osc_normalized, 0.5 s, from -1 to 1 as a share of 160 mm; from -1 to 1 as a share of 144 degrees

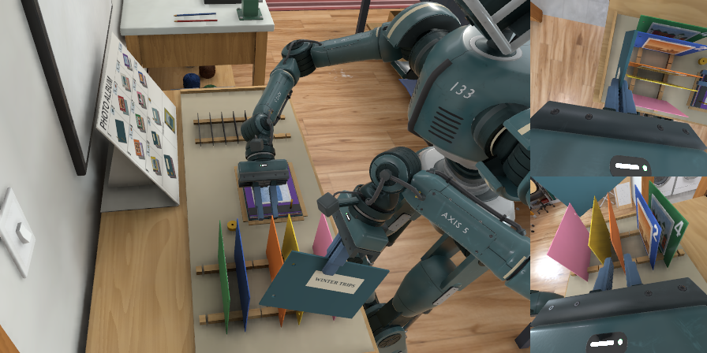R 487 48 112, 8 90 -43, 100 -9 1, 20. L 447 283 235, 39 9 -92, -9 -99 -14, 3. Base. Camera 698 691 884, -21 -69 -70, -97 25 5

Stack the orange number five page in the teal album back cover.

[0.010, 0.096, -0.044, 0.000, 0.000, 0.000, 0.63, 0.000, 0.000, 0.000, 0.000, 0.000, 0.000, 0.99, 0.000, 0.000, 0.000]
